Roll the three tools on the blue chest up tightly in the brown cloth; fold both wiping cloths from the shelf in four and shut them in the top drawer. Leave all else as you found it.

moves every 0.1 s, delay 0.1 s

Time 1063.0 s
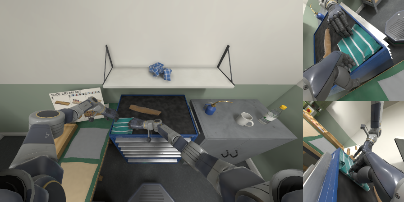C546 R460681352444579525419441503000t514544623i521552626m504549625r488547621l472549609e549623284 L420679367481597514402481500040t515480624i521426625m504426625r487426622l472423609e406583299 E500546

R502496498t502506498i500494498m500500499r500502500l500502500 L501488498t500495500i500505500m500505500r500505500l500505500
R502492499t501498500i500502500m500506500r500508501l499508501 L501479497
R502488499t501490501i500509500m500511501r500513500l499514500 L501473495499499499500i500501500m500501500r500504500l500505500
R504485498t501488501i500511501m500511501r500510500l500511500 L501474494496495494500t501487497i500506499m500503499r500504500l500505500
R505484498i500509500m500508500r500508500 L501479493494491490500t500497500i500502500m500501500r500499500l501500500
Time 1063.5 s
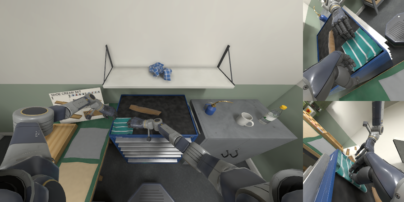C546 R461677352444579525419441503008t515536624i521558626m504559626r488558622l472561610e553624283 L420668366485598511401485497029t515474624i521430625m504430625r487432622l472430609e400576296 E500546

R506486498499502500500r500505500l501504499 L501483493493490489500t501491498i500506499m500504499r500498500
R507489498499505500500t500499500i500501499 L502485493493490489500t499507502i500498501m500500501
R507491497498506500500 L503487492493490490500l500499500
R507490496498506501500l500501500 L503488491493490490500
R509491495499507500500 L503489490493490489500t500503500i500499500m500499500
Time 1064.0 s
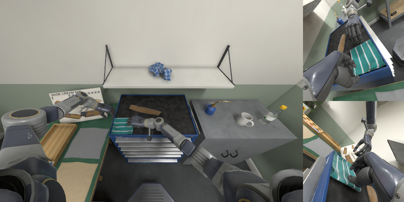C546 R464671351446580527420441511016t515531625i521562625m504563625r488563622l473564609e559627278 L421661362504600497402504478029t515475625i521431626m504431626r487430622l473429609e397576293 E500546

R510492493499507500500 L504491490493491489500
R510492493498506500500 L504492490493490489500
R510493492498506500500 L504492491492490489500
R512493491498507500500 L504493491492490489500
R513494491498507500500 L505493491493490489500
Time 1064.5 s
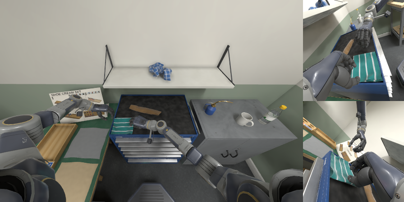C546 R469667348450581532422442524016t515531625i521562625m504563625r488563622l472565609e566631269 L423656357528595485411519459030t515476624i521431625m504431626r487430622l473429609e394580289 E500546

R513495491498506500500 L505493491493490490500
R513496490498506500500 L505494492493490490500
R513496489499506500500 L505495493493490489500
R513497490499505500500 L505494494493490489500
R512498491498504500500 L505494494493490489500
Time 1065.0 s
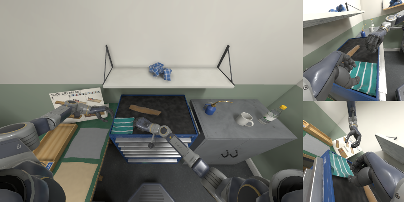C546 R476665343454582535425443534016t515531625i521562625m504563625r488563622l472565609e568634257 L426653353550584481426529439030t515476624i521431625m504431626r487430622l473429609e391584283 E500546

R511499492499504500500 L506495494493490489500e497505491
R508499494499503500500 L506495494493490490500
R505499496 L507495493493490490500
R503500498500501500500 L508495494493490489500
L508495494493490489500
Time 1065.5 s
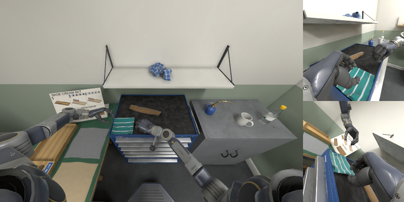C546 R480665341456582536427444539016t515531625i521562625m504563625r488563622l472565609e566636251 L430650351570569481447533422030t515476624i521431625m504431626r487430622l473429609e388587276 E500546

L508495494493490489500
R502499499 L509496494493490489500
L509496494493490490500
L509497494493490490500
L510497495494490489500
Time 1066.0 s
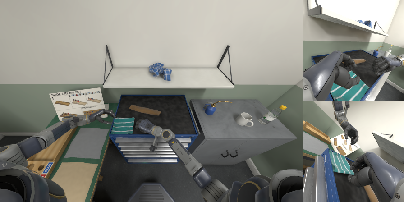C546 R480665341456582536427444539016t515531625i521562625m504563625r488563622l472565609e566636250 L435647348585551488470530409030t515476624i521431625m504431626r487430622l473429609e385592266 E500546

L511497495494490489500
L511497495493490489500
L511498495493491490500
L510499495494491491500
L509500496494492492500
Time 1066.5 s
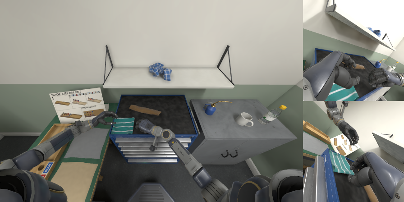C546 R480665341456582536427444539016t515531625i521562625m504563625r488563622l472565609e566636250 L441646347595532500493522403030t515476624i521431625m504431626r487430622l473429609e385598256 E500546

L507499497496495494500
L505499498498497497500
hold
hold
hold
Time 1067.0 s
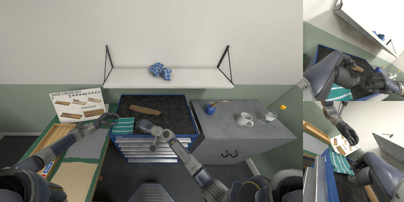C546 R480665341456582536427444539016t515531625i521562625m504563625r488563622l472565609e566636250 L442646346597526504500518402030t515476624i521431625m504431626r487430622l473429609e386600254 E500546

R501498499
R501496500501500501500
R502491502502501502500
R503486505504501503500e504500503
R503480507505501504500e506499504
R505475509506503506500e506499504
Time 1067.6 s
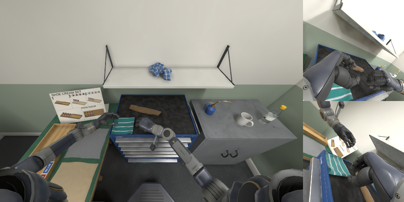C546 R480659344453578541430439537016t515531625i521562625m504563625r488563622l472565609e567635251 L442646346597526504500518402030t515476624i521431625m504431626r487430622l473429609e386600254 E500546

R507471510507503507500e507498503
R509466511509504507500e508498503
R511462511509505508500e509498503
R514461511509506509500e510498502
R518459510509506509500e512497502
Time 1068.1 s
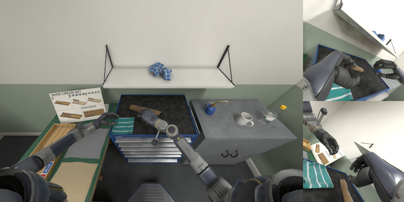C546 R485639351447563556443424532016t515531625i521562625m504563625r488563622l472565609e571634252 L442645346597526504500518402030t515476624i521431625m504431626r487430622l473429609e386600253 E500546

R520458509509507509500e513496501
R523459508508508509500e513496500
R525462506507509508500e513496498
R527465503505509507500e513496496
R528468501503509507500e513496494
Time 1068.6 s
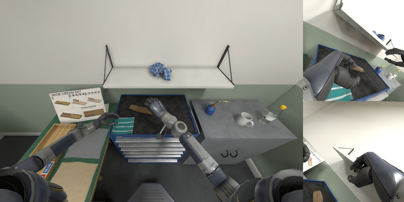C546 R498617356449546572461412528016t515531625i521562625m504563625r488563622l472565609e579632251 L442646346597526504500518402030t515476624i521431625m504431626r487430622l473429609e386600253 E500546

R528473499501509506500e514496494
R527483497498508505500e515495493
R526495498495506504500
R525505498492505503500
R524512497489504503500e517492492
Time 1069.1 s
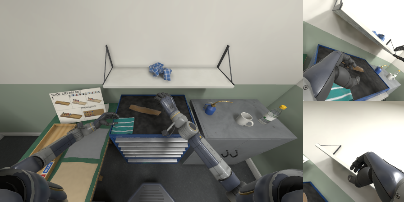C546 R512611356455547576473412538016t515531625i521562625m504563625r488563622l472565609e589628247 L442645346597526504500518402030t515476624i521431625m504431626r487430622l473429609e386600254 E500546

R523517496488503502500
R522523493486503501500
R520523490486502501500e515491489
R518523488486501501500e514491489
R515523485486500501500e514490489
